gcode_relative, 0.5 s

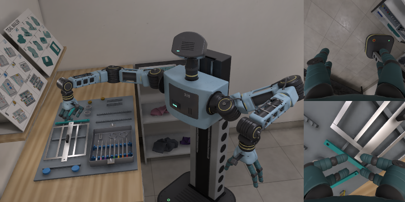R 486 -506 56, 0 1 -100, 100 6 0, 23, tips 19 -20 109, 19 19 109, -19 19 109, -19 -19 109. L 252 440 111, 0 0 -100, 0 -100 0, 112, tips 19 66 131, 19 -66 131, -19 -66 131, -19 66 131. Base. Camera 1056 860 980, -56 -65 -51, -73 68 -6

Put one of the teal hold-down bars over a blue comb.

T1 G91 G1 X-20.0 Y-78.4 Z-12.5 A0.0 B-0.1 C-33.5 S22.5
